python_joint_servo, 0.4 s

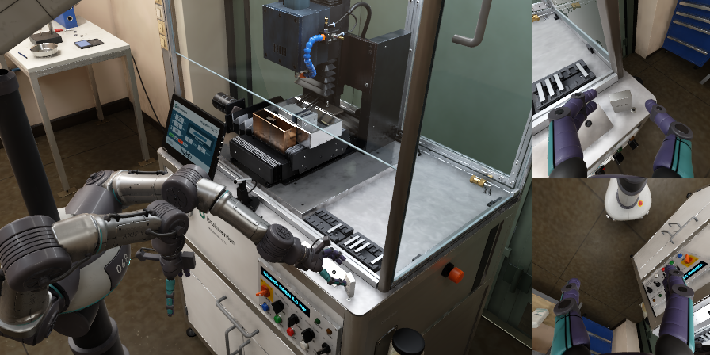R joints 158 18 46 112 -31 -67 -36, 261 -76 143, 0 0 -100, 0 100 0, 83, tips 0 -50 96, 8 49 97, -8 49 97. L joints 115 -15 10 52 103 25 -12, 580 80 73, 83 15 -53, 8 -99 -14, 50, tips 0 31 96, 8 -30 96, -8 -30 97. Torso joints 351. Camera 518 -706 849, -10 82 -56, 99 11 -2
right.servo_j([2.753, 0.313, 0.796, 1.963, -0.539, -1.165, -0.625])
right.gripper.move(0.083)
right.move_thumb(0.000, -0.050, 0.096)
right.move_index(0.008, 0.049, 0.097)
right.move_middle(-0.008, 0.049, 0.097)
left.servo_j([2.001, -0.255, 0.170, 0.905, 1.806, 0.441, -0.204])
left.gripper.move(0.050)
left.move_thumb(0.000, 0.031, 0.096)
left.move_index(0.008, -0.030, 0.096)
left.move_middle(-0.008, -0.030, 0.097)
torso.move(0.351)

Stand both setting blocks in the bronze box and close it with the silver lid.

right.servo_j([2.752, 0.313, 0.796, 1.962, -0.539, -1.166, -0.626])
left.servo_j([1.979, -0.250, 0.178, 0.872, 1.811, 0.448, -0.227])
left.gripper.move(0.049)
left.move_thumb(0.000, 0.030, 0.096)
left.move_middle(-0.008, -0.029, 0.097)
